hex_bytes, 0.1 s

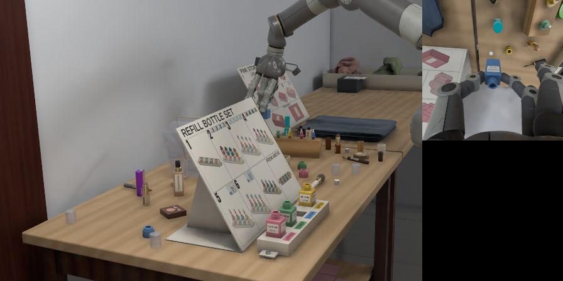R 181 382 2141, -20 97 12, -45 2 -89, 27, tips 0 -26 175, 30 97 176, 0 24 177, -30 94 176. Base. Camera 543, -1 24 97, 100 3 0

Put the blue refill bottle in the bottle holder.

8658CE75C7E880879CEB6800800800800800800800800800800800800800800800
